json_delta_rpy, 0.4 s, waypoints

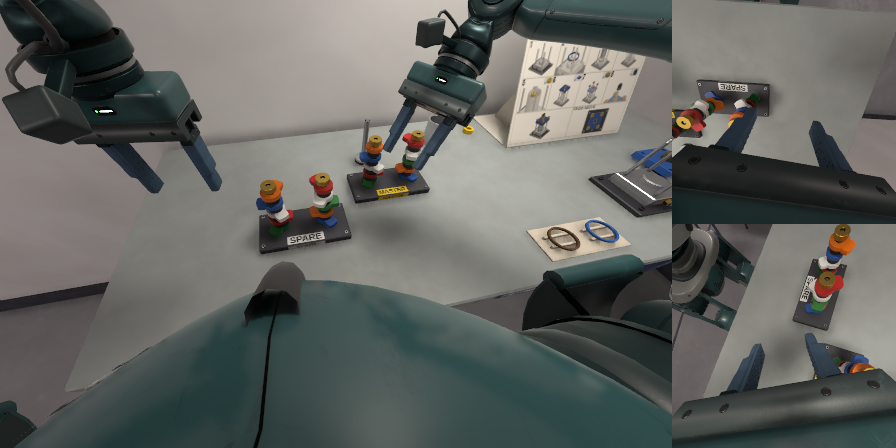R 394 -191 194, -29 50 -82, 87 50 0, 54. L 361 141 221, 2 -2 -100, 16 99 -1, 70. Base. Head -11 53. Camera 101 -14 426, 58 -12 -80, -20 -98 0

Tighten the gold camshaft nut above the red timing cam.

{"right": {"position": {"x": 0.3, "y": -0.4, "z": 0.1}, "rotation": {"roll": -0.1, "pitch": -0.1, "yaw": 0.0}}, "left": {"position": {"x": -1.4, "y": 7.2, "z": 0.5}, "rotation": {"roll": 0.6, "pitch": 0.5, "yaw": -0.1}}, "base": {"forward": -0.2, "left": -0.1, "turn_left": 0.0}, "head": {"pan": -0.1, "tilt": -0.1}}
